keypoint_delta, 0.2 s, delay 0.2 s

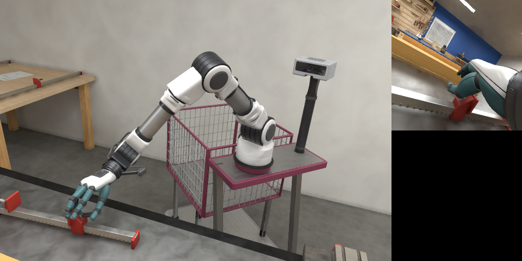R -274 590 692, -22 80 -56, -40 -59 -70, 44, tips 35 47 119, 21 106 124, 4 106 125, -13 51 118. Camera 667, 2 41 91, 100 -6 0

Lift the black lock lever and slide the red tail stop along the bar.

R490500502518498493515506501t496502500r502493499
